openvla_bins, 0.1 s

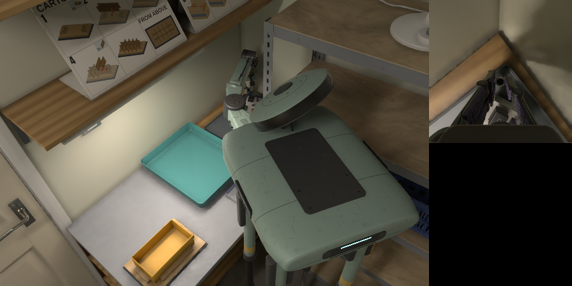R 187 -299 2010, 7 50 87, 98 -21 4, 21. Base. Camera 1300, -9 -70 -71

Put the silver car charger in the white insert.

128 128 128 128 128 128 29 128 128 128
